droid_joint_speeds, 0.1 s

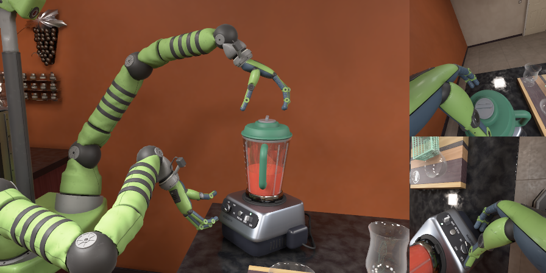R joints 29 87 89 125 56 -98 23, 603 44 143, 66 66 -37, 13 -58 -80, 67, tips 15 1 145, 23 82 144, 6 83 143. L joints -14 28 11 61 -38 62 46, 744 138 446, 10 -24 -97, -96 -29 -2, 116, tips 15 24 142, 23 -106 144, 6 -107 144. Torso joints 512. Camera 819 -1052 619, -21 95 -22, 98 22 0

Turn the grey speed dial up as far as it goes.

[0.20, -0.27, 0.05, 0.29, 0.25, 0.08, 0.17, 0.20, 0.000, -0.039, 0.003, 0.000, 0.037, 0.001, 0.000, 0.031, 0.000, -0.01, -0.28, 0.02, 0.20, 0.03, 0.10, 0.00, 0.00, 0.000, 0.000, 0.000, 0.000, 0.000, 0.000, 0.000, 0.000, 0.000, 0.010]
